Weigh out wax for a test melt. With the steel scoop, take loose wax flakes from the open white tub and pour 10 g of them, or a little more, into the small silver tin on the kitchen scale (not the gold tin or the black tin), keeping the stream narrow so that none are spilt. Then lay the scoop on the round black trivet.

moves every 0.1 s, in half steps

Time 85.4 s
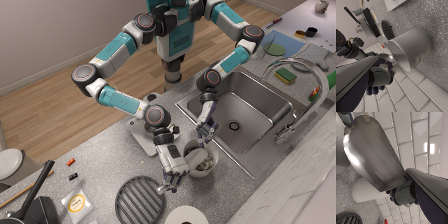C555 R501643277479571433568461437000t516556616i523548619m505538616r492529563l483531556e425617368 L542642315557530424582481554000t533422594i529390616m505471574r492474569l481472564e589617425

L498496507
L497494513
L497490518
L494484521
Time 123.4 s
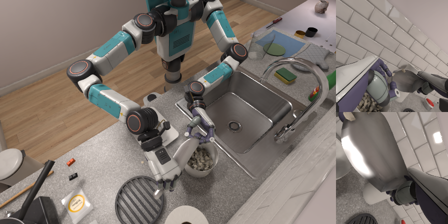C555 R499644278497588452566465433000t516556615i523547619m505538616r492529563l482531557e421614370 L520639312449523417418516555003t517468604i518436605m507464586r491469579l482468570e578638425

L496500511
Rt508523483i494485492 L506500513i500501500
Rt510525480i494484491 L510500515
L510500512
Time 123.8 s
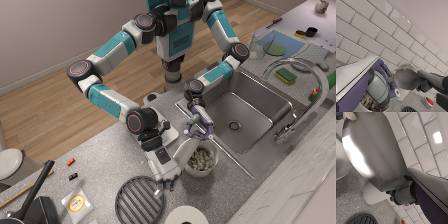C555 R499644278497588452566465433000t516557615i524548619m505538616r492529563l482531557e421615370 L521639314449523417418516555003t517468604i518437605m507464586r491469579l482468570e580638426

hold
L501498502
hold
hold
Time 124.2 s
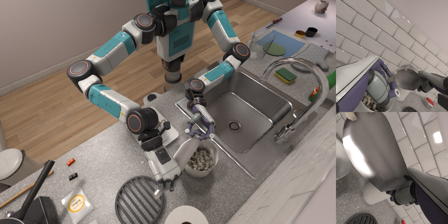C555 R499644278497588452566465433000t516557615i524548619m505538616r492529563l482531557e422615370 L521639315449523417418516555003t517468604i518437605m507464586r491469579l482468570e581639427

Rt510524481
L501500502
R506502500i494485492 L507504502
R513508503t509524481 L513508500502500499500
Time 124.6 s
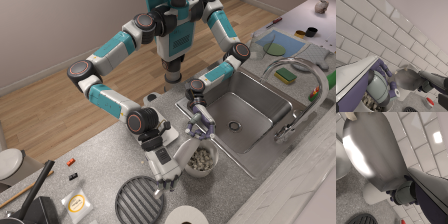C555 R500644278497588452566465433000t516557615i524548619m505538616r492529563l482531557e422615370 L522640315449523417418516555003t517468604i518437605m507464586r491469579l482468570e582639427

R520514502 L522506495503500497500
R523514502 L529502491505498496500
R520512502 L527498488507498496500
R513510500 L518494487507500496500e508474494
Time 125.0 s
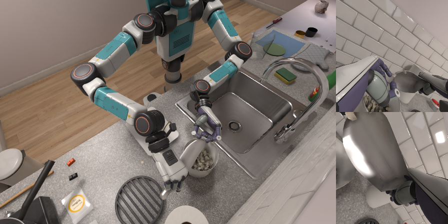C555 R505647278497588452566466433000t516557615i524548619m505538616r492529563l482531557e425617368 L528641313450527418418516555003t517468604i518437605m507464586r491469579l482468570e584637428

L504496492505500496500
L493498498
R500498503 L487500503
Rt508523482 L488500505
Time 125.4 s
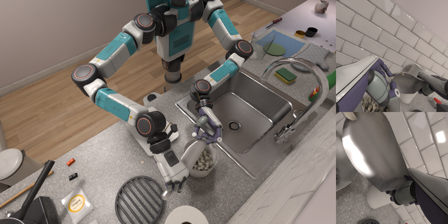C555 R505648278497588452566465433000t516557615i524548619m505538616r492529563l482531557e425617368 L527641312451530418418516555003t517468604i518437605m507464586r491469579l482468570e583635426

R504498502 L492500506
L491500505
R501498502i494486493 L490502503
Ri494485492 L487502503
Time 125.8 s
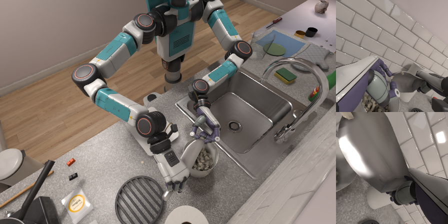C555 R505648278497588452566465434000t516557615i524548619m505538616r492529564l482531557e425617368 L526641313451530418418516555003t517468604i518436605m507464586r491469579l482468570e582636426

L484500503
L484500503
L483500504
L481500503
